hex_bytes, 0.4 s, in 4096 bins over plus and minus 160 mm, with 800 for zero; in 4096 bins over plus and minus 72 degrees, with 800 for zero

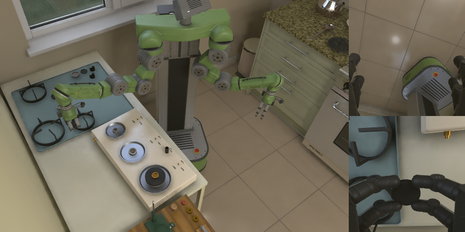R -499 1312 1067, 0 100 1, 56 1 -83, 14, tips 19 -16 129, 18 14 129, -18 13 129, -18 -15 129. L 629 1485 1377, 0 100 1, -61 1 -79, 126, tips 18 74 147, 18 -74 147, -18 -74 147, -18 74 147. Base. Camera 2235, 2 75 66, 100 -3 0

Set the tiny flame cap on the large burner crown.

8ACCDC7B3800800800FFF800800800800800800800800800800800800800800800800800800000800800800800800800800800800800800800800800800
